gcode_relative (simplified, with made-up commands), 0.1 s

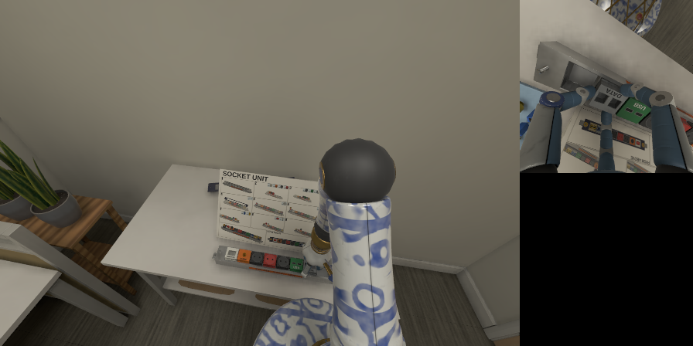R 362 34 56, 0 2 -100, 2 100 2, 42, tips 0 -26 146, 27 16 146, -25 15 146. Base. Camera 21 165 812, 72 12 -69, 16 -99 0

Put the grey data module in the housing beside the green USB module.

G91 G1 X0.1 Y0.0 Z0.5 A0.0 B0.0 C0.0 S41.0
M100 (thumb) 0.0 -2.7 0.4
M100 (index) 6.1 3.0 1.6
M100 (middle) -7.0 1.5 1.5
